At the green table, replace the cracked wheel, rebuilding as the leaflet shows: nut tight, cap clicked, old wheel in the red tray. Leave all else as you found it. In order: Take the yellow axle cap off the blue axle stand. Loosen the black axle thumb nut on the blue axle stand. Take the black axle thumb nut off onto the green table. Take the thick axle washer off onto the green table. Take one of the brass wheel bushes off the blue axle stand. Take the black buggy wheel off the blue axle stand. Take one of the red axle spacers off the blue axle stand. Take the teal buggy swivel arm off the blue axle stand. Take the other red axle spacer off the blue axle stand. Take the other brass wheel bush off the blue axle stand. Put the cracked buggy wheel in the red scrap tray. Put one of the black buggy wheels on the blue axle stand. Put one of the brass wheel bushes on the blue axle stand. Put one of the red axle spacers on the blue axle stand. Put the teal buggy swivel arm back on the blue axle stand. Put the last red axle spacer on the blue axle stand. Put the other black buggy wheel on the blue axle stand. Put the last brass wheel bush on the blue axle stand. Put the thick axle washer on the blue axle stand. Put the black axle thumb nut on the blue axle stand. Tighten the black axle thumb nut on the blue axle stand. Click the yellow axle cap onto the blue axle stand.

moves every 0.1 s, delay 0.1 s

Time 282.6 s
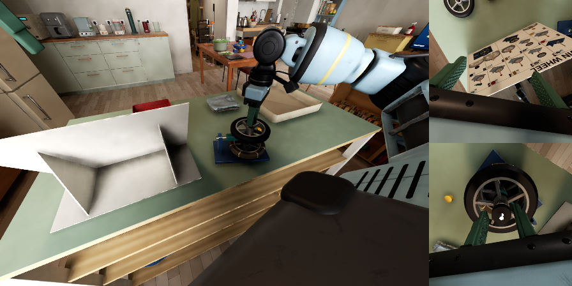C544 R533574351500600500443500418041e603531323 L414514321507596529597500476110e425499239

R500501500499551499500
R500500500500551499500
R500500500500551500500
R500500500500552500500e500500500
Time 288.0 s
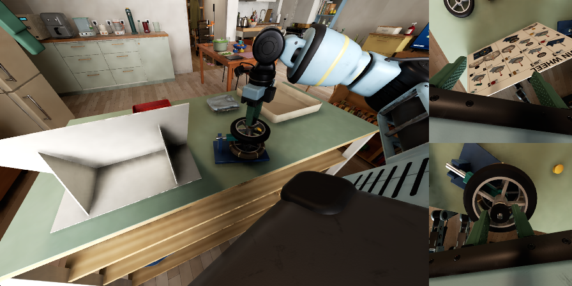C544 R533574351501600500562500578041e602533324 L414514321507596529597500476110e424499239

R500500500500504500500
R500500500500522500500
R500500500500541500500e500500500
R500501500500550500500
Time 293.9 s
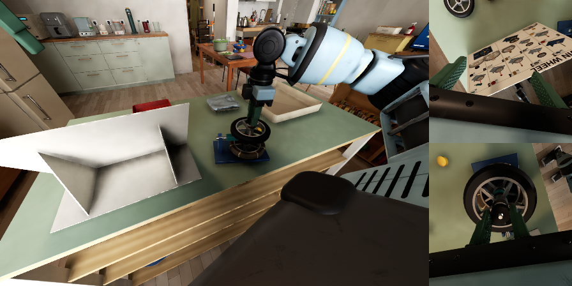C544 R532574351500600500521500402030e603532323 L414514321507596529597500476110e425499239

R501497501501449500500
R501497501501449500500
R501497501501449501500
R501497501501450501500e501502500
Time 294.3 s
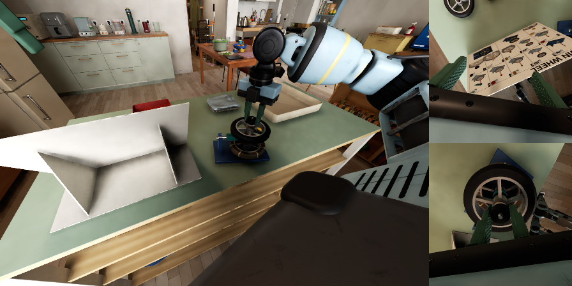C544 R532573351500600499584499446030e603532324 L414514321507596529597500476110e425499239

R501497501501448501500
R501497501501449501500
R501499501501449501500e501503500
R500501500500449500500
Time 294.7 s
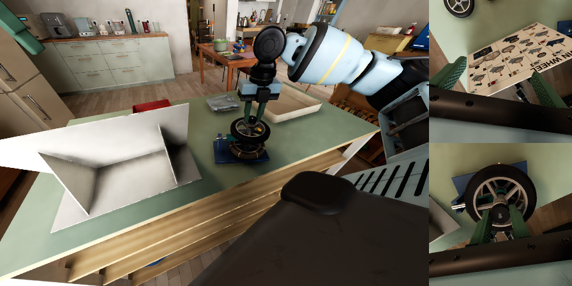C544 R532573351500600500598500520030e603533324 L414514321507595529597500476110e424499239

R500501500500452499500
R500500500500471500500
hold
R500500500500499500500
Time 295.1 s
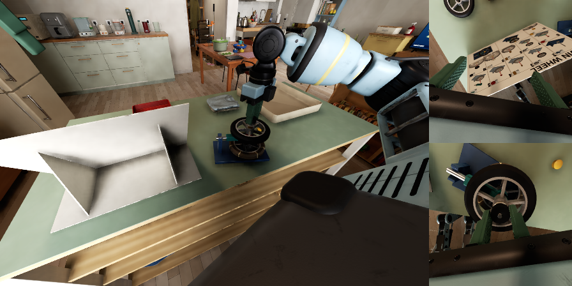C544 R532573351500600500566500575030e602533324 L414514321507596529597500476110e424499239

hold
R500499500
R500493500
R500486500
R500484500
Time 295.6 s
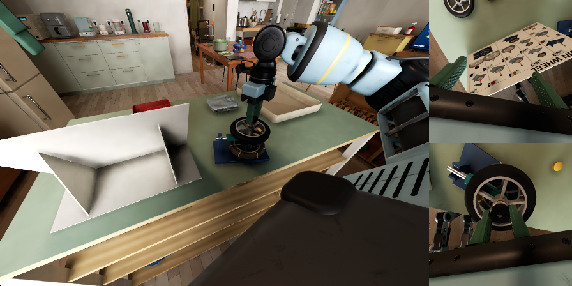C544 R532572351500600500566500575030e602533324 L414514321507596529597500476110e424499239

R500487500
R501493500
hold
hold
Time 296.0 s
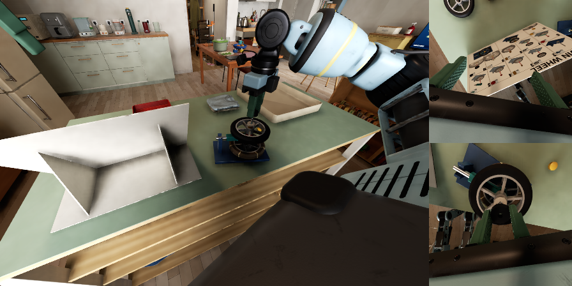C544 R533566351500600500566500575030e601531324 L414514321507596529597500476110e424499239

hold
R503497512500504500500
R507495526500509500500e497502502
R510502537500516500500e494504504
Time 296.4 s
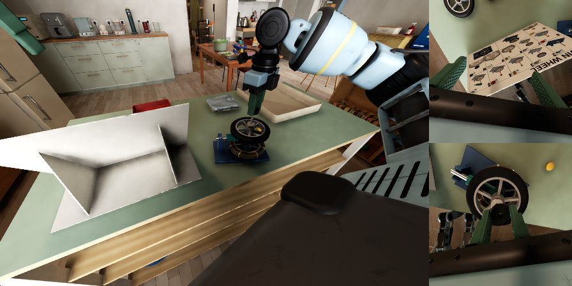C544 R534565355500600500569500572030e601531324 L414514321507595529597500476110e424499239

R512513543500523500500
R513521545500528500500
R512528543501531500500
R511533540501532500500
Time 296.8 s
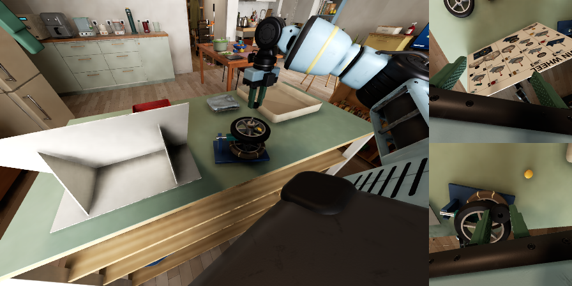C544 R539572373500600499590501543030e598532326 L414514321507596529597500476110e425499239

R510537537500533500500
R509539534500531500500
R509541533501530500500e486514509
R507543529501526500500e484517508
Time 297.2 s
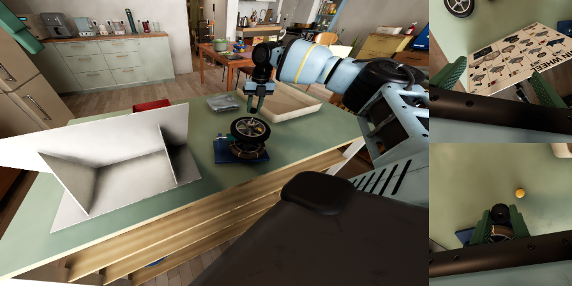C544 R544588389500600499600500497030e593535329 L414514321507596529597500476110e425499239

R506544523501522500500e485513508
R503538514501514500500e489509505
R501532506501507500500e493504503
R500522502e496502502
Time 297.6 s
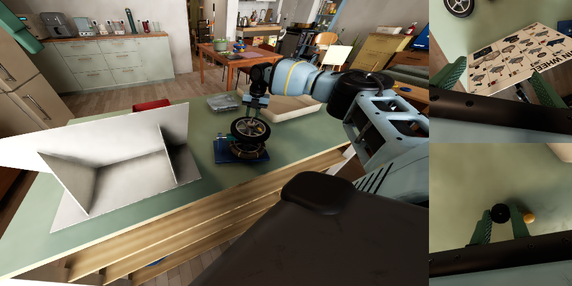C544 R546605397500600500595500470030e586541332 L414514321507596529597500476110e425499239

R500514500e498500501
R500507500e499502501
R499503500e500502500
Re499500501
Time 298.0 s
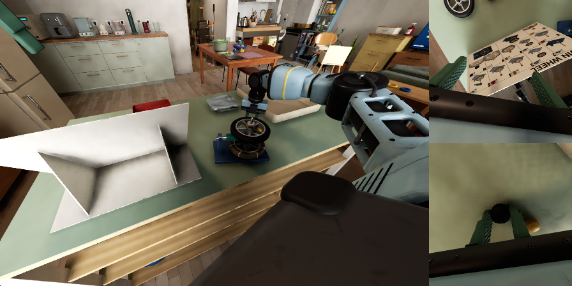C544 R547610398500600500595500469030e585541333 L414514321507596529597500476110e425499239

hold
hold
R500503500500500500516
hold
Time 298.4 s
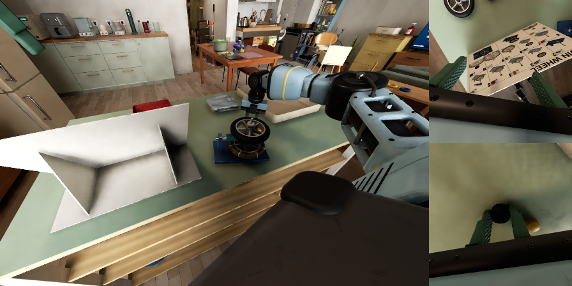C544 R546610398500600500595500469030e585541333 L414514321507595529597500476110e424499239

hold
hold
R502501499
R502493499
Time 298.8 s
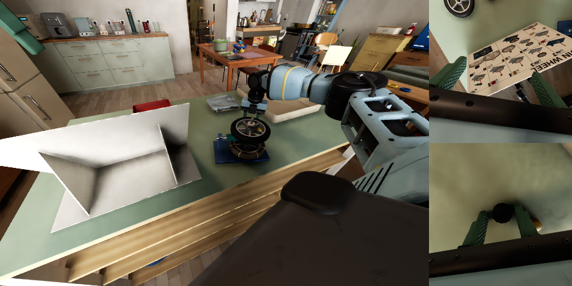C544 R546610398500600501595500469046e585541333 L414514321507595529597500476110e424499239

R501481498499502500500
R498469493499507501500
R496462486500514500494
R495459479500520499500
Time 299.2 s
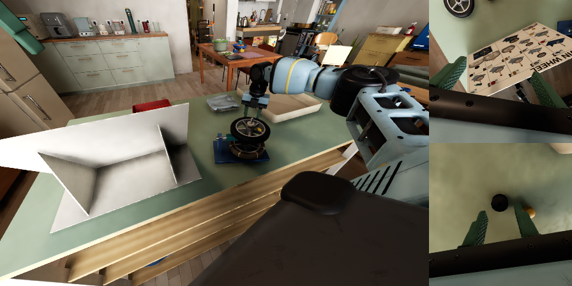C544 R546601395500600500592500461046e587538332 L414514321507596529597500476110e424499239

R493458474499525500500
R492459471499529500500e515489492
R491461468499530500500e514491492
R491464466499531499500e512490492
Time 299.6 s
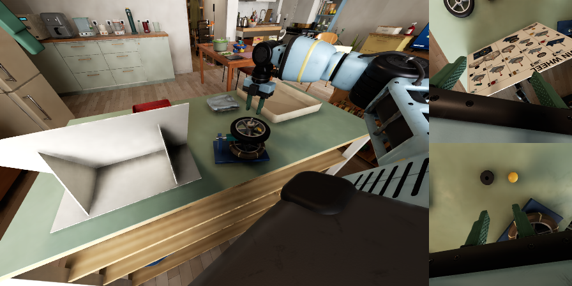C544 R542583384500600501570501429040e594532328 L414514321507596529597500476110e424499239

R491466464499532499500e510491493
R489469461499531500500
R488474459498529500500
R488483459498525500500
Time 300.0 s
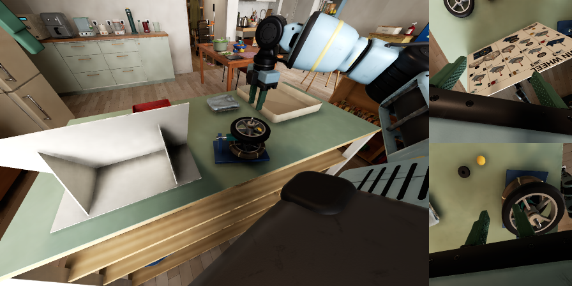C544 R538568368500600501530501405040e599528325 L414514321507596529597500476110e425499239

R488491460499520500500
R491499469499513500500
R494504480499507500500
R497504490499503500500
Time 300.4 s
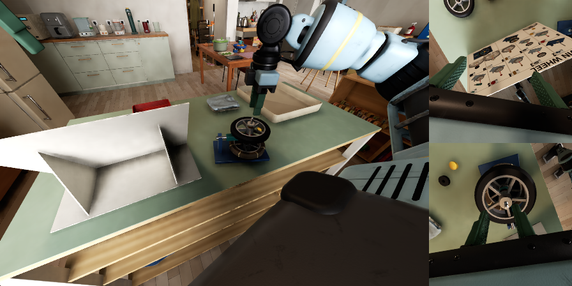C544 R533565353500600501504501400040e602526323 L414514321507596529597500476110e425499239

R499502497499501500500
hold
hold
R499510500
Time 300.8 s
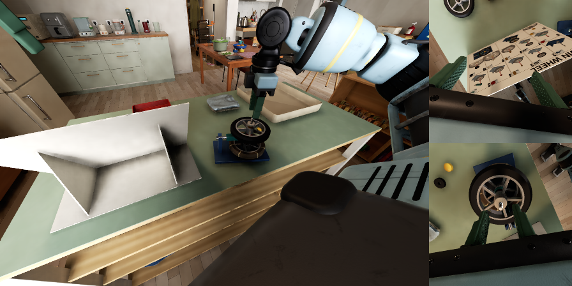C544 R533566351500600500502500400040e602526322 L414514321507596529597500476110e425499239

R499519501
R500520501
R500517501
R500514500
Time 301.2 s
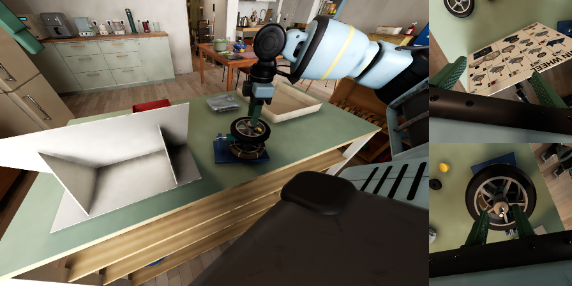C544 R532573351500600500502500400040e603528323 L414514321507596529597500476110e425499239

R500510500
R500505500
hold
R500500500
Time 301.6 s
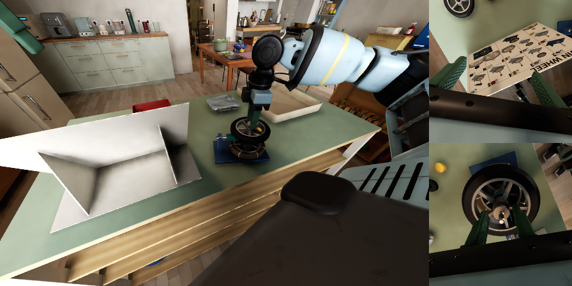C544 R532577351500600500502500400040e603529323 L414514321507596529597500476110e425499239

R500500500500500500460
hold
hold
hold
R500498501
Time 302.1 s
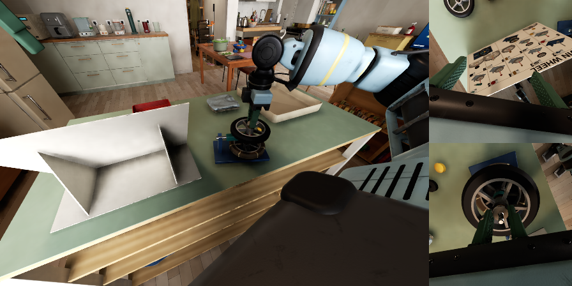C544 R532577351500600500502500400025e603529323 L414514321507596529597500476110e425499239

R500488501e498499501
R500478500e497497501
R500477500
R500481500
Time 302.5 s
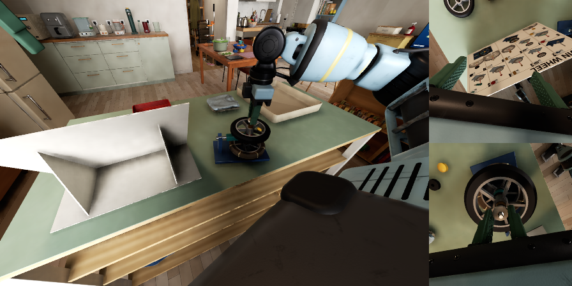C544 R532572351500600500502500400025e603529323 L414514321507595529597500476110e425499239

R500489500
hold
hold
hold
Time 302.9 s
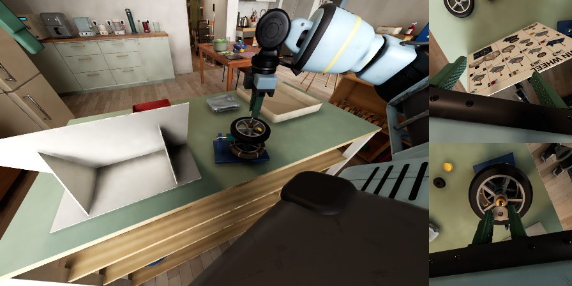C544 R533566351500600500502500400025e602527323 L414514321507596529597500476110e425499239

R493494489500509500500
R486489477500520499500
R480491469500530499500e491482500
R478498466500537500500e490483500
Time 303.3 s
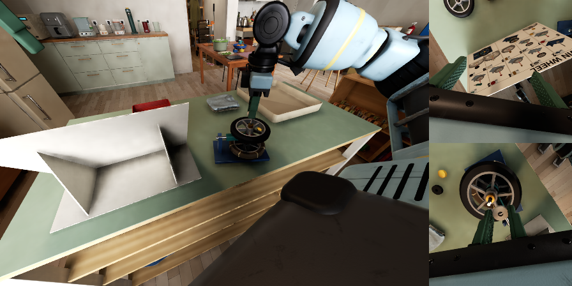C544 R528564345500600500482500402025e601524323 L414514321507596529597500476110e425499239

R479508468500542500500
R483517473499542500500
R486524478499542500500
R489528483500542501500e493502504
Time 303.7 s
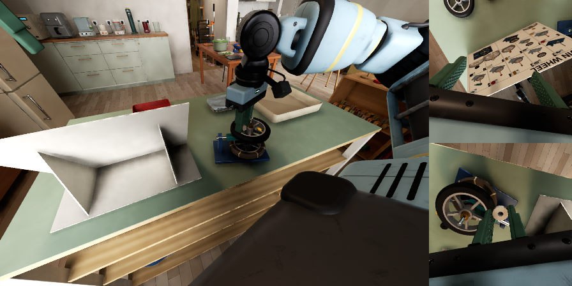C544 R520568332501600500428501431025e596518323 L414514321507596529597500476110e425499239

R492530487500542501500e495506505
R494533490499543500500e494505505
R495535493500542500500e493505505
R496538495500542500500e493509506
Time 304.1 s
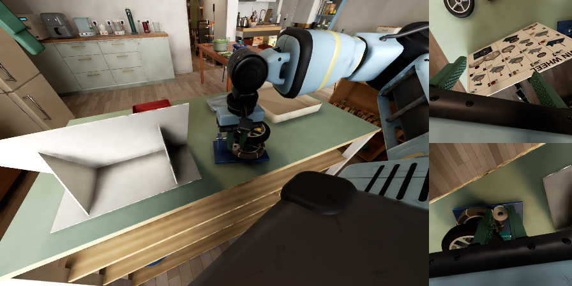C544 R516582326501600500401501489025e593520326 L414514321507595529597500476110e424499239

R497542496500542501500
R498545497500539501500
R498543499500529500500
R499537500500517500500
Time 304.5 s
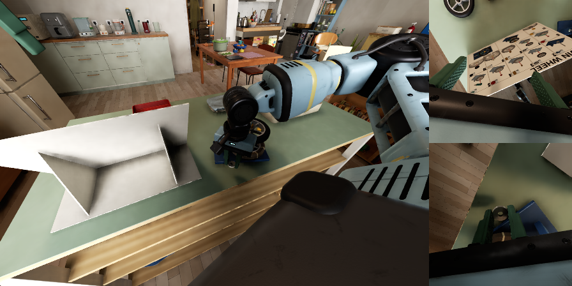C544 R515601324500600500411500546025e589524328 L414514321507596529597500476110e424499239

R500526500
R500515500501502500500
R500507500e500507502
Re501505501
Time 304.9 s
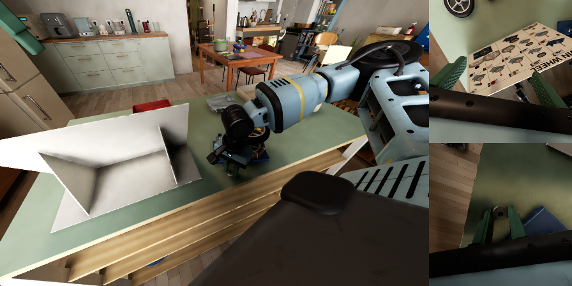C544 R515611324500600501416500555025e586527331 L414514321507595529597500476110e424499239

hold
hold
R500504500500500500515
hold
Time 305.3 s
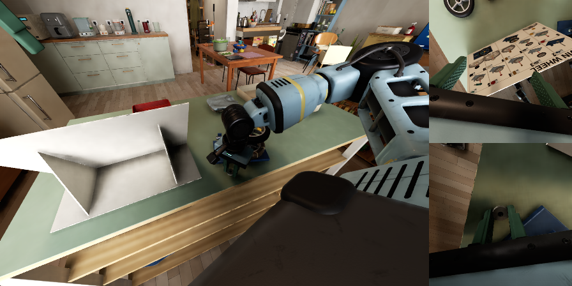C544 R515610324500600500416500555025e586527330 L414514321507595529597500476110e424499239

hold
hold
R503503498
R503493498499500500500
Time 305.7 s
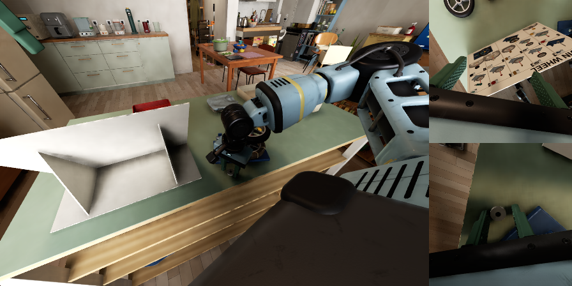C544 R514610325499600501417499555038e586527330 L414514321507596529597500476110e425499239

R503481498497501500500
R502464501495503503500
R502454503493504506492
R504450506490505508500
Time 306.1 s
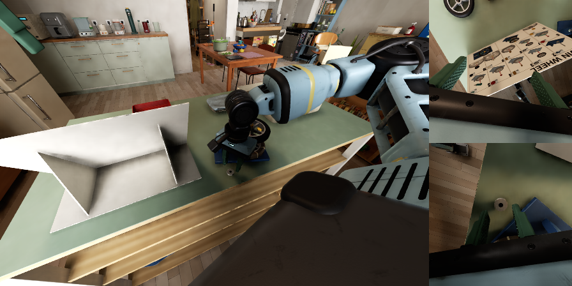C544 R515599325496600495418500558040e590525328 L414514321507595529597500476110e425499239

R507451511488507508500e527504488
R511453516488508510500
R513457521488508511500
R516462526488508511500
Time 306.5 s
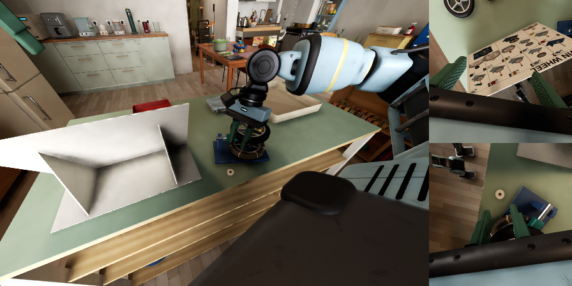C544 R519578331481596480426499567032e602526322 L414514321507595529597500476110e424499239

R519467531488507510500
R521475534490506509500
R521483533493505508500
R516494525496504505500
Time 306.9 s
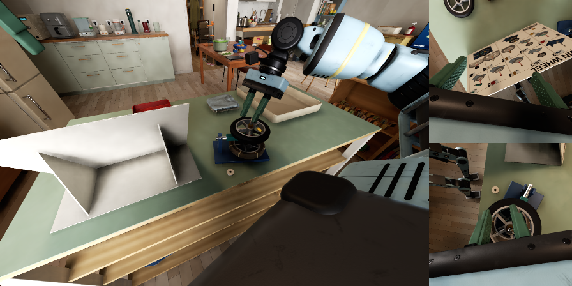C544 R528565345464587468433500574032e609529319 L414514321507595529597500476110e424499239

R510502516498502503500
R504504508499501501500
hold
hold
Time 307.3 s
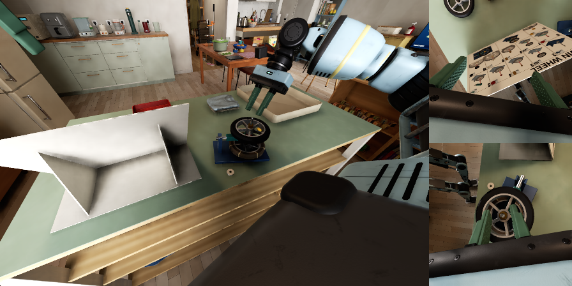C544 R531565351459585466435500576032e610531318 L414514321507596529597500476110e424499239

hold
R500511499
R500523499
R500525499
R500521500
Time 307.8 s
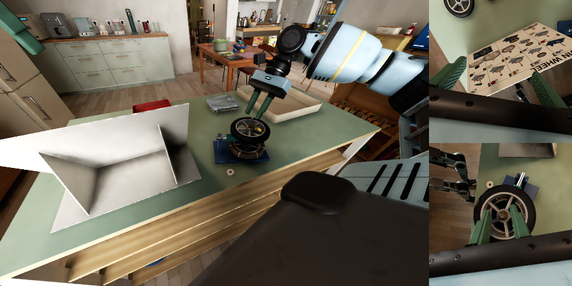C544 R531570350460585466435500576032e611532318 L414514321507595529597500476110e424499239

R500516500
R500512500
R500506500
R500502500
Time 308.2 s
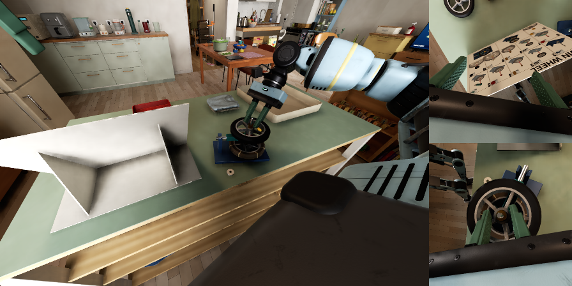C544 R531577350460585466435500576032e611534318 L414514321507596529597500476110e424499239

hold
R500500500500500500468
hold
hold
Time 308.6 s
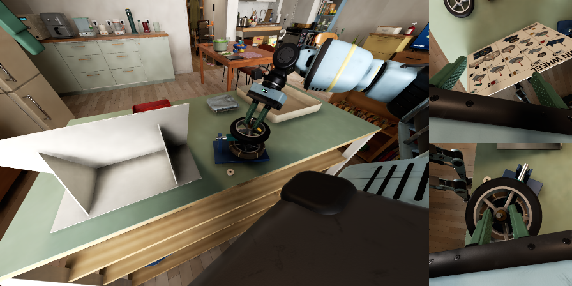C544 R531578350460585466435500576022e611534318 L414514321507596529597500476110e424499239

hold
hold
hold
R500495500
R500486500
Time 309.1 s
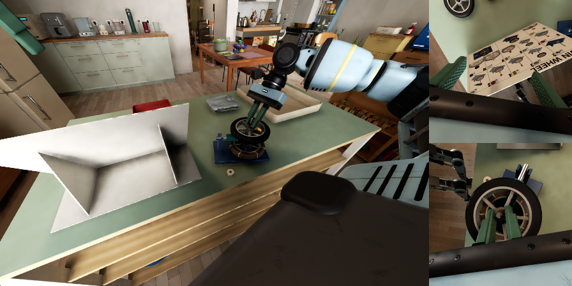C544 R531578350460585466435500576016e611534318 L414514321507596529597500476110e424499239

R500477500e498497501
R500470499e498497501
R500471499e497494501
R500478500
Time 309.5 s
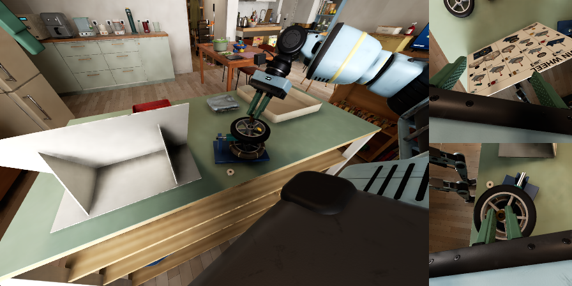C544 R531567350459585466436500576016e611533318 L414514321507596529597500476110e424499239

R500488500
R500495500
hold
hold
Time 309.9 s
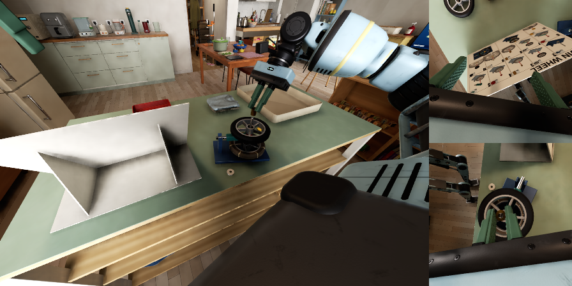C544 R531562350460585466435500576016e610530319 L414514321507596529597500476110e424499239

R513498496500501500500
R528498492500503500500
R540503489500506500500
R545511487500507500500
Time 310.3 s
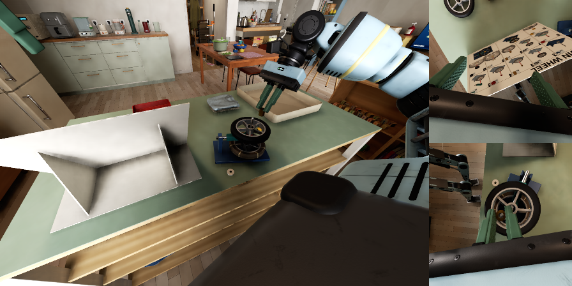C544 R540562348458585468438500579016e614534315 L414514321507596529597500476110e425499239

R541524488500509500500
R534537491499510500500
R523545495499510499500
R514550497500509499500
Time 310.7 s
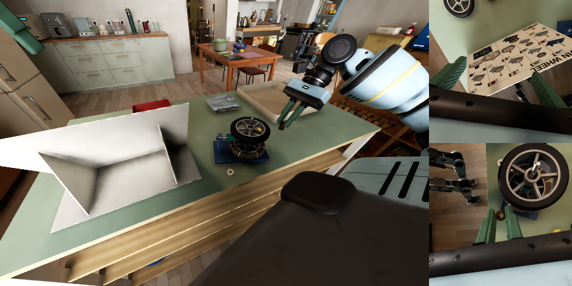C544 R556574343453584473450500587016e627550303 L414514321507595529597500476110e424499239

R508553499500509500500e512518477
R505552500500508500500
R503544501500505500500
R501536501500503500500
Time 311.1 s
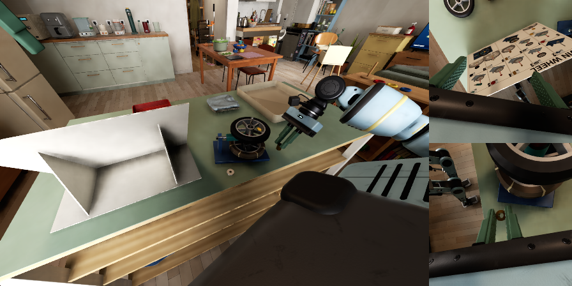C544 R559597342451585479461500592016e632558294 L414514321507595529597500476110e424499239

R500525501
R500516500
R500507500
hold
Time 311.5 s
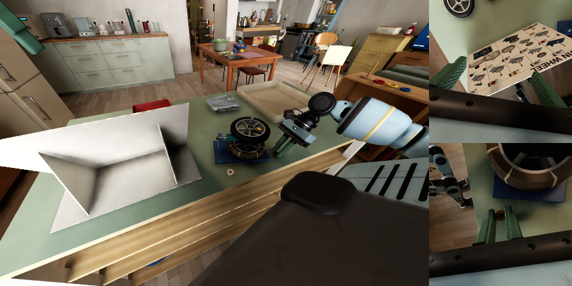C544 R559606342450584480462500593016e632560292 L414514321507595529597500476110e424499239

hold
hold
R500503500500500499515
hold
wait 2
